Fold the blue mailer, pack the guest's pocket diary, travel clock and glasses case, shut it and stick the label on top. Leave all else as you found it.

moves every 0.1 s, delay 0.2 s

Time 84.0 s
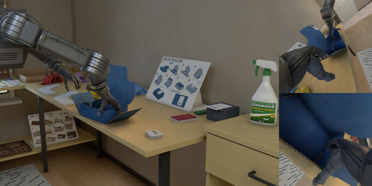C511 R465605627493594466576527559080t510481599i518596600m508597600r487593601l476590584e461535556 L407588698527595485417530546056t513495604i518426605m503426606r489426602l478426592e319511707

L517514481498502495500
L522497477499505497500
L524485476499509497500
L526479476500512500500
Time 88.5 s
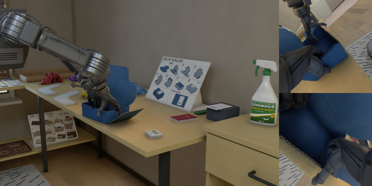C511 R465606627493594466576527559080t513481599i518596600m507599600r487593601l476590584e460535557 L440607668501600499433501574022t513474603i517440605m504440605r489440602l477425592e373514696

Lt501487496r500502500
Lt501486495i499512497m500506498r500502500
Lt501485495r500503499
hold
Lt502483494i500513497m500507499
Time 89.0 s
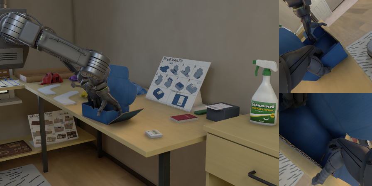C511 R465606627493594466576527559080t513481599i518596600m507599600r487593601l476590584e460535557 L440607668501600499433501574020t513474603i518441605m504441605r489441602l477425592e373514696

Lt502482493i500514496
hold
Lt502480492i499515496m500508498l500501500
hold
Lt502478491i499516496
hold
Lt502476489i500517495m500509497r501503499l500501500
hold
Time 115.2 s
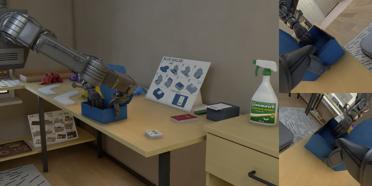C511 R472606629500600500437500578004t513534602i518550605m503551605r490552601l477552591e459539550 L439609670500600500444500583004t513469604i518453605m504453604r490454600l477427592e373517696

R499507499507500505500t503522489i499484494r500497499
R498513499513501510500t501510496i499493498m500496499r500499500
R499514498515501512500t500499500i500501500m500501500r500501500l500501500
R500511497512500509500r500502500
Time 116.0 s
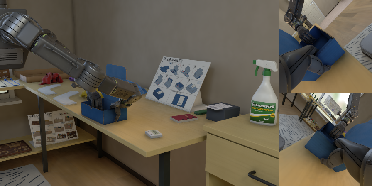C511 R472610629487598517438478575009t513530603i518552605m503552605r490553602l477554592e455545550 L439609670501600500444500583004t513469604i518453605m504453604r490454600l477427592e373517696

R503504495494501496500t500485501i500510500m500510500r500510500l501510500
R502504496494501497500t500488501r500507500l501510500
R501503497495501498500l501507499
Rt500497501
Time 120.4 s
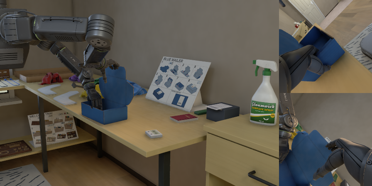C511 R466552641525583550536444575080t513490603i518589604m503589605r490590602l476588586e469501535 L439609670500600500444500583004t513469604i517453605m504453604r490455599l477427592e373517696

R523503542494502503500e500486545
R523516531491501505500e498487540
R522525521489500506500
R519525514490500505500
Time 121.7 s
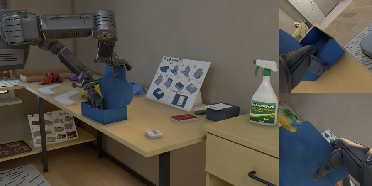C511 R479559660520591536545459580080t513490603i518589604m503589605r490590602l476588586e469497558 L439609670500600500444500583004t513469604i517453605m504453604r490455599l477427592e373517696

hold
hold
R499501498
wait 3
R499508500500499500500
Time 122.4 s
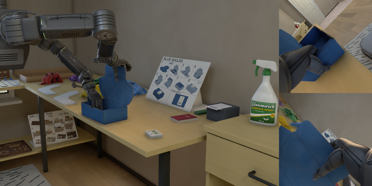C511 R479559660520591536545459580080t513490603i518589604m503589605r490590602l476588586e469497558 L439609670500600500444500583004t513469604i517453605m504453604r490455599l477427592e373517696

R499514501501499499500
R497513501508499496500
R494507499516499491500
R490505495523499487500e497553478
R487509493526500485500e492559477
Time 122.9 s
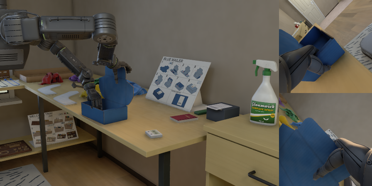C511 R479562661522589540542454578080t513490603i518589604m503589605r490590602l476588586e469505556 L439609670500600500444500583004t513469604i517453605m504453604r490455599l477427592e373517696

R485518491526500487500e488559482
R485529492523500489500
R489538494520499491500 L500502500499501501500
R494537498518499492500
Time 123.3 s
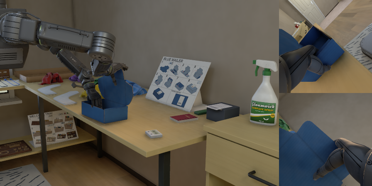C511 R474562658536569562532428562080t513490603i518589604m503589605r490590602l476588586e466523549 L439609670501600501444500583004t513469604i517453605m504453604r490455599l477427592e373517696

R495525499513499495500
hold
hold
Ri500497501
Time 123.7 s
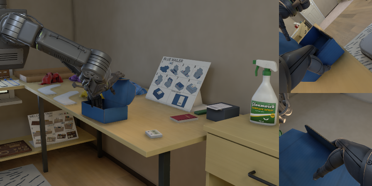C511 R473572658541554574525416548080t513490603i518591603m503589605r490590602l476588586e461535549 L439609670500600500444500583004t513469604i517453605m504453604r490455599l477427592e373517696

Ri500496501
Ri500495502
B505496505
Ri500495502 B513490512
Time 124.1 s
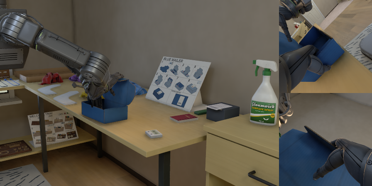C511 R472573658541553575525415547080t513490603i518592603m503589605r490590602l476588586e461535549 L439609670500600500444500583004t513469604i517453605m504453604r490455599l477427592e373517696

Ri500494502 B523483521
B532477529
B540471536
B546467541
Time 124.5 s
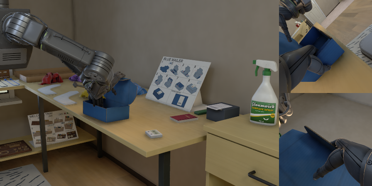C511 R476572663537553576522415548080t513490603i517590604m503589605r490590602l476588586e474536555 L442609674500600500441500581004t513469604i518453605m504453604r490455599l477427592e378518696

B550464545
Ri501494502 B552463547
B553463547
Ri501493502 B552464546
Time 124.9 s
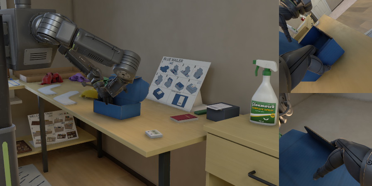C511 R490572678528553580517415550080t513490603i517591604m503589605r490590602l476588586e501536572 L455609685500600500431500572004t513469604i518453605m504453604r490455599l477427592e388517699

B548466544
B543469539
B536474533
Ri500492502 B528479526
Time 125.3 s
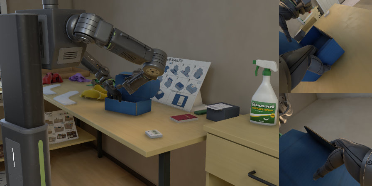C511 R502573697516553583510415552080t513490603i518591603m503589605r490590602l476588586e527535592 L466609699500600500422500563004t513469604i518453605m504453604r490455599l477427592e397517704

B519486517
Ri500491503 Li499516492r500506496 B509493508
Ri500490503
Ri500488503
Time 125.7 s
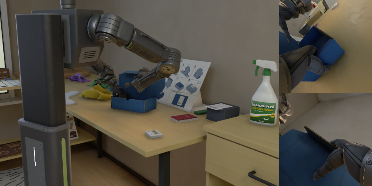C511 R507573707511553584506415552080t513490603i518591603m503589605r490590602l476588586e537535601 L472609706500600500418500557004t513469604i518453605m504453604r490455599l477427592e401517706

Ri501487503
Ri500487503 Lt501475489i498518492m500504499r501505497
Ri500486503
hold
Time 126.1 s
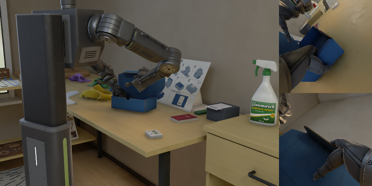C511 R507572707511552585506415552080t513490603i518588604m503589605r490590602l476588586e536535601 L471609706500600500418500557004t513469604i518453605m504453604r490455599l477427592e401517706

hold
R500485502493500501500t500499499i500489503m500502499r500502499l500502499 L500500500t500477490r500504498
R500470503487499502500t500493496i499497501m500508496r500507496l501505497 Lt500489496i497508497m500502499r500502499
R501458496485498503500t500492496i499502500m500508496r500508496e521456495 Lt499500500i500499500m500499500r500499500
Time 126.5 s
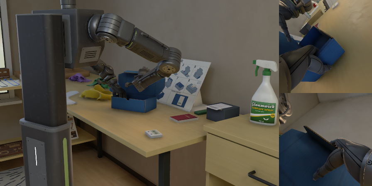C511 R507572707511553584506415552080t513490603i518588604m503589605r490590602l476588586e537535601 L471609706500600500418500557004t514469604i521453605m503453605r490455598l477427592e401517706

R501458483487498502500i500513496l501504497 Lt499501500l500499500
R501466462491499501500i500512495r500502499 Lt500501500i501498500m500498500r500498500l500498499
R502479447494500501500i500509495l499503498 L499498498t500501500i501498500m500497500r500498500l500497499
R510497440490501503500i500505497l499502498e516479451 L499488498t500503500i501496500m500496500r500496500l500496498
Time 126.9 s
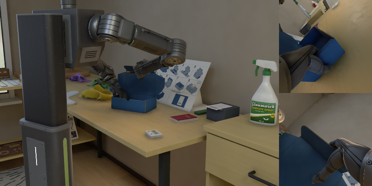C511 R507559704508566574507425566080t513482600i518590604m503597601r490598598l477592583e544521596 L471609706500600499418500557008t514472605i521451606m503452605r490454599l476426592e401517706

R520513442484502506500i500504497e513477451 L499476499t499510499i500489499m500490500r500488502l500494498
R530526448478504508500i500503497e510474456 L499462500498500497500t499515500i498485500m500485501r500481503l500490496
R536535453474504509500i500504497l500503498e507473461 L498453501495499494500t499514500i498485500m500484501r500484503
R538539457472500507500i500503497 L492451503493493491500i497491500r500488502l500493497
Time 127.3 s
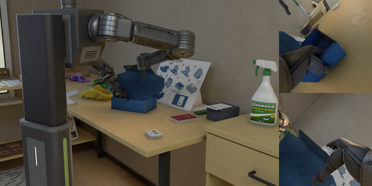C511 R512558684507577564512436576080t513482599i517594602m503598601r490598598l477593582e550514579 L471603706500600500418500557020t514477604i522444605m503445605r490446600l477423591e398511707

R538541460473493505500i500504497 L486457505492485491500m500495500r500495501l500495497
R535541464476485501500i500503498l500501499 L479472506492476491500l500497498
R533539468480478498500i501503498 L474486507493470492500l500499499
R530535472485477496500i501502498 L473496507494469493500
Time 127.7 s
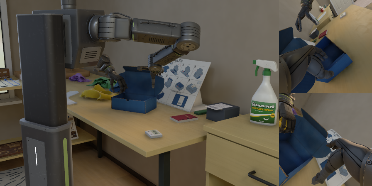C511 R526573668499594535512465593080t513482599i517595602m503598601r490598598l477595580e551505569 L469587707511599493412513547044t513489605i518432605m503432606r490432602l477415587e384504709

R528530475488478496500i500503498 L476499507495471495500l499500500
R526527476490481496500 L478500506496474496500l499500500
R526524476491484497500e500489513 L479499506496475498500l499501501
R525522476492487497500e500500504 L479500505497475499500l500501501
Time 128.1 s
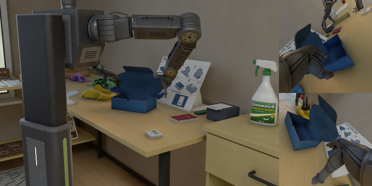C511 R537585657496598517484482597080t513482599i517594602m503598601r490598598l477594581e551497573 L460584709522597493403522511045t513489605i518432605m503432606r490431602l477417588e369503707

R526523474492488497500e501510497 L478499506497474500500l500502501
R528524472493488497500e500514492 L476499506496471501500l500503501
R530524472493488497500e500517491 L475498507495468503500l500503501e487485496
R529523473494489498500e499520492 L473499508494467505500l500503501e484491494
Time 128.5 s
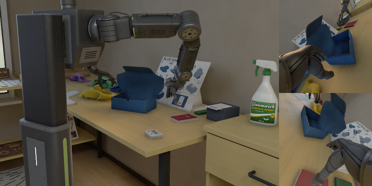C511 R546593649498600508467492594080t513482599i517594602m503598601r490598598l477594581e551500572 L453584712525597496405524479045t513489605i518432605m503432606r490431602l477420590e362499705

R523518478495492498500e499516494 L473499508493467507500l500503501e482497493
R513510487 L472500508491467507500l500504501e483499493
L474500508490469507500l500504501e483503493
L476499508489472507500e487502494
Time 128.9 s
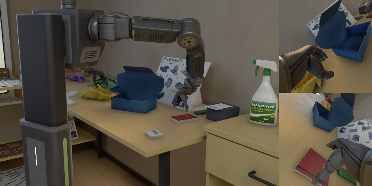C511 R556600640499600500456499590080t513482599i517594602m503598601r490598598l477594581e551507570 L443583715521598498421516440045t513489605i518432605m503432606r490431602l477424591e356498702

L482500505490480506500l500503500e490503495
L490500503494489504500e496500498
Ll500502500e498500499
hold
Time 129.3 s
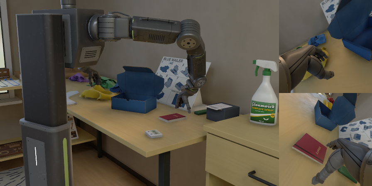C511 R557600639500600500455500590080t513482599i517594602m503598601r490598598l477594581e551507570 L435582717515598491443501418045t513489605i518432605m503432606r490431602l477428592e352499700

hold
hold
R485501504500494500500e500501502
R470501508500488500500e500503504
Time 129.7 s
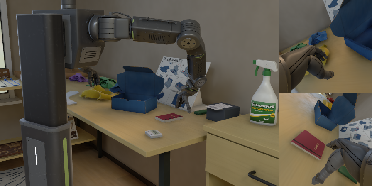C511 R557600639500600500455500590080t513482599i517594602m503598601r490598598l477594581e551506570 L435582717514598490445500417045t513489605i518432605m503432606r490431602l477429592e351500700

R460501511500484500500e500505506
R460501511500484500500e500506507
R472500507500489500500e500504505
R486500503
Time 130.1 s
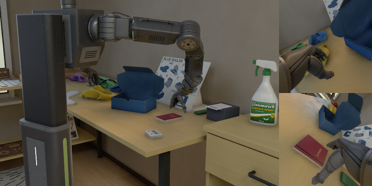C511 R547601642500600500443500582080t513482599i517594602m503598601r490598598l477594581e551508571 L435582717514598490445500417045t513489605i518432605m503432606r490431602l477430592e351500700

hold
hold
hold
hold
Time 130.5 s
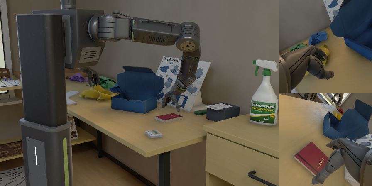C511 R542600644500600500438500578080t513482599i517594602m503598601r490598598l477594581e551509572 L435582717514598490445500417045t513489605i518432605m503432606r490431602l477430592e351500700

hold
R500501500
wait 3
R493501497500505500500
R488500494500509500500e500496490
R488500494500509500500e500496490
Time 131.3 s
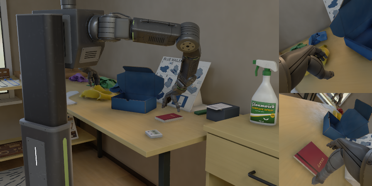C511 R542601644500600500438500578080t513482599i517594602m503598601r490598598l477594581e551509572 L435582717514598490445500417045t513489605i518432605m503432606r490431602l477430592e351500700

hold
hold
hold
hold
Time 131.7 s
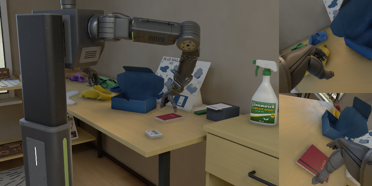C511 R538600642500600500445500584080t513482599i517594602m503598601r490598598l477594581e551508569 L435582717514598490445500417045t513489605i518432605m503432606r490431602l477430592e351500700

hold
R500512499t500504502i501497502m500497502r500497502l499493505
R500522499t500506503i501491503m500495503r500495503l499491506
R499528500m500495503r500494503
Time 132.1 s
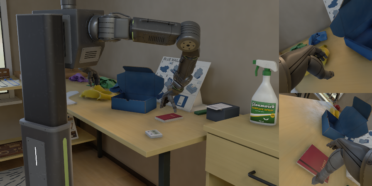C511 R539601642500600500445500584080t513482599i517594602m503598601r490598598l477594582e551509569 L435582717514598490445500417045t513489605i518432605m503432606r490431602l477430592e351500700

R500526500t500505503i500495502m500495503r500494503l500496502
R500517500t500504502i500497501m500495502r500495502l500499500
Rt500505502i500494500m500494501r500495501l500501500
Rt500505502i500495500m500494500r500495500l500505497
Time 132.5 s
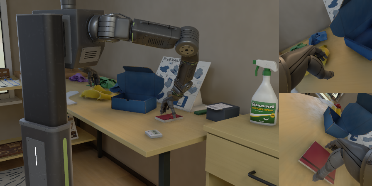C511 R539610642500600499445500584080t513488602i518586605m503592605r490591602l476585587e550515572 L435582717514598490445500417045t513489605i518432605m503432606r490431602l477430592e351500700

R499501499t500506501i500502500m500495500r500496500l500505497
Rt500501500m500495500r500496500
Rt500498499m500495500r500495500
Rt500502501m500499500r500495500l500501499
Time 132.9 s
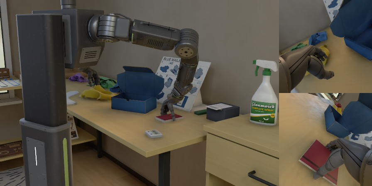C511 R539610642500600500445500584080t513493604i518585605m503585605r490585602l476589585e550515572 L435582717514598490445500417045t513489605i518432605m503432606r490431602l477430592e351500700

Rt500518503i499493502m500498501
Rt501532502i499486502m500494500r500497500
Rt501541499i499481502m500490500r500495501l500499501
Ri500481502m500489500r500493501
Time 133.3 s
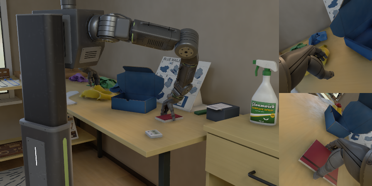C511 R539610642500600500445500584078t513493604i518584606m503583605r490582602l476590584e550515572 L435582717514598490445500417045t513489605i518432605m503432606r490431602l477430592e351500700

Ri500481502m500488500r500492501
hold
Rt500537499
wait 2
Re501495503
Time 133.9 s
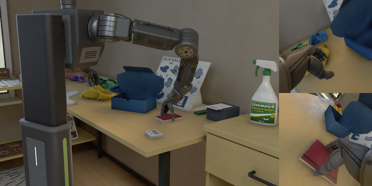C511 R539610642500600499445501584075t513496605i517583606m503583605r489583602l476589585e550515572 L435582717514598490445500417045t513489605i518432605m503432606r490431602l477430592e351500700

Re502490508
R499501500501500500500e502487511
Re502485515
Re501485515
Re501486516
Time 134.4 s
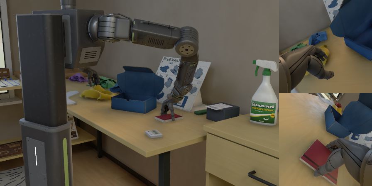C511 R538610642500600500445500584075t513495605i517583606m503583605r489583602l476589585e550513575 L435582717514598490445500417045t513489605i518432605m503432606r490431602l477430592e351500700

R500494499
R501480499
R496464501502504501500t499537499r501493501e503472487
R488453505507511504500e502473472
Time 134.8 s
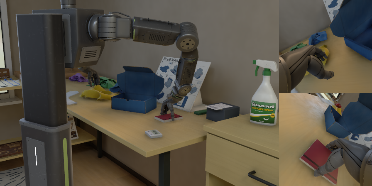C511 R538609642500600500445500584075t513495605i517583606m503583605r489583602l476589585e551506579 L435582717514598490445500417045t513489605i518432605m503432606r490431602l477430592e352500700

R482457508509515505500e499479473
R483470510507514504500e500487481
R486484510504512502500
R487490511504510502500
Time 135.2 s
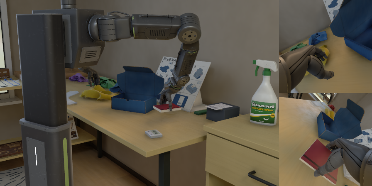C511 R534594644497600508457492590075t513495605i517583606m503583605r490583602l476589585e551499571 L435582717514598490445500417045t513489605i518432605m503432606r490431602l477430592e352499700

R486490512505510502500
R486491510504510501500e500499500
R487491508503510501500e500499497
R482493515503513501500e501507502
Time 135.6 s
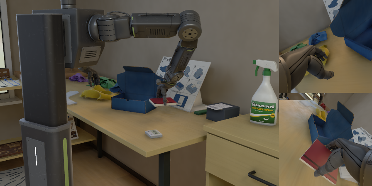C511 R530589649496599513469486594075t513495605i517583606m503583605r490583602l476589585e551498571 L435582717514598490445500417045t513489605i518432605m503432606r490431602l477430592e352499700

R473494530505518501500e500520513 Le501497501
R464497544505522501500e499529530
R461499551503524500500e496529548
R460499553501525500500e491522564
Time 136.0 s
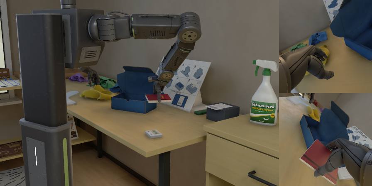C511 R522587656498598518487482597075t513495605i517583606m503583605r490583602l476589585e551504575 L435582717514598490445500417045t513489605i518432605m503432606r490431602l477430592e352499700

R460499554498525500500e483515576
R460499555495524501500e475510580
R460500555493524502500e467506580
R462499553491523503500e461503574
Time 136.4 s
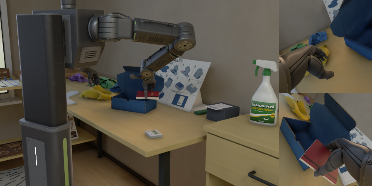C511 R509587675503599517517483597075t512495605i518583606m503583605r490583602l476589585e546511600 L435582717514598490445500417045t513489605i518432605m503432606r490431602l477430592e352499700

R466499548489521504500e459501564
R473498536490515504500e467499545
R484499519495508503500e480499525
R494499506
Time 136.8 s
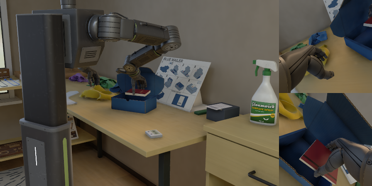C511 R496587693502600503543497590075t513495605i518583606m503583605r490583602l476589585e532512623 L435582718514598490445500417045t513489605i518432605m503432606r490431602l477430592e352499700

hold
R501500499
hold
R500507498
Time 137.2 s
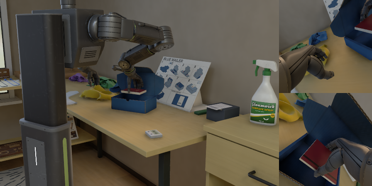C511 R493586696500600500547500588075t512495605i518583606m503583605r490583602l476589585e530512625 L435582717514598490445500417045t513489605i518432605m503432606r490431602l477430592e352499700

R500519496500498500500
R501531494500497500500
R501538495e494519501
R501540497e492520502
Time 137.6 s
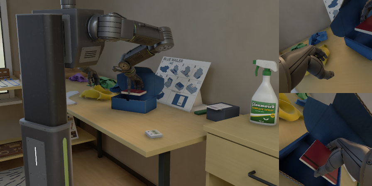C511 R493590696500600500546500589075t512495605i518583606m503583605r490583602l476589585e529516624 L435582718515598490445500417045t513489605i518432605m503432606r490431602l477430592e352499700

R501539499e490521503
R500533499e491519501
R500525499e493514500
R500516498e495508501
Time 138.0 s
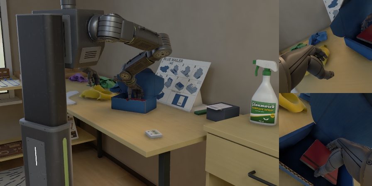C511 R493604695500600500545500589075t512495605i518583606m503583605r490583602l476589585e526524625 L435582718515598490445500417045t513489605i518432605m503432606r490431602l477430592e351500700

hold
hold
hold
hold
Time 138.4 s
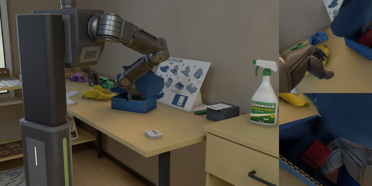C511 R493609695500600500545500589075t512495605i518583606m503583605r490583602l476589585e525526625 L435582717515598490445500417045t513489605i518432605m503432606r490431602l477430592e352499700

hold
hold
L501501498
hold
hold
Rt499536499
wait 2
Rt499518502i500491502m500494501r500496501
Rt501500500i500499500m500499500r500500501
Rt500499500i500501500m500501500r500501500l500501499
R500498499t500499500i500501500m500502500r500502500l500502499
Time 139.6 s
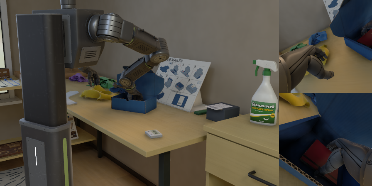C511 R493610695500600500545500589077t512494604i518584606m503583606r490583603l476589585e525526625 L435582717515598490445500417045t513489605i518432605m503432606r490431602l477430592e352500700

R500488499t500499500i500502500m500503500r500503499l500503498
R501475499t500499500i500502500m500503500r500503500l500503498
R501461499t500495498i500505498m500507499r500507499l500504497
R501452497r500506499l500503498e515466497
